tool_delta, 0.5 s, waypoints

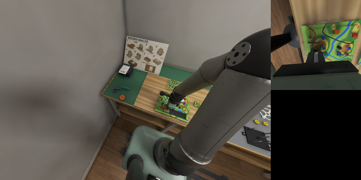R 254 662 271, 0 100 0, 38 0 93, 12. Base. Camera 724, 0 84 55, 100 0 0

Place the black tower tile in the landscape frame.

R503501511500500500488 B500500500
